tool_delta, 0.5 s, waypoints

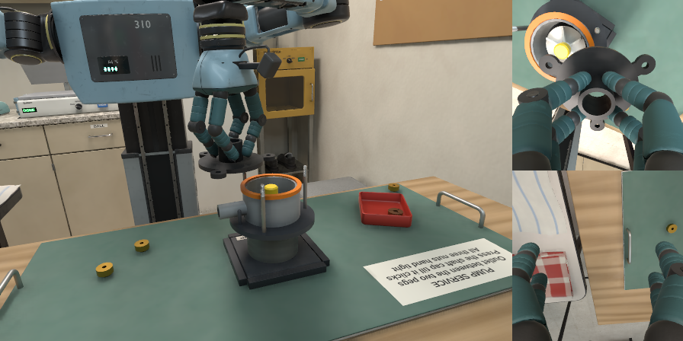R -459 79 423, 0 100 0, 99 0 17, 112, tips 19 -66 131, 19 66 131, -19 66 131, -19 -66 131. L -43 123 460, 0 100 -1, -68 -1 -73, 10, tips 19 12 130, 19 -14 131, -19 -15 131, -19 14 130. Base. Camera 322, -1 33 94, 100 4 0

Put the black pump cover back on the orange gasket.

R500500500500500500500 L532449507501500500490t500490496i500515494m500516494r500486494 B500500500
